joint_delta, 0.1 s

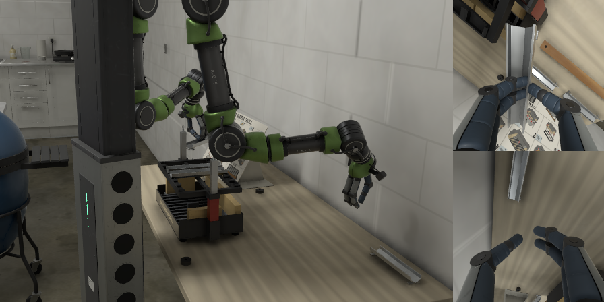R joints 31 4 95 33 -65 140, 522 -398 180, 9 11 -99, -99 -10 -10, 17, tips 0 -18 145, 12 17 147, -12 16 147. L joints 21 -6 116 -24 -103 -98, 414 351 226, 17 -23 -96, -28 92 -27, 0, tips 0 7 142, 12 -7 144, -12 -7 144. Torso joints 830. Base. Camera -629 -1388 728, 54 80 -26, 83 -55 2

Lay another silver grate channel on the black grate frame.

R541560378469565496499t500500500i500499500m500501500 L401481555526462478500t500479488i500523486m500522487 B500500500
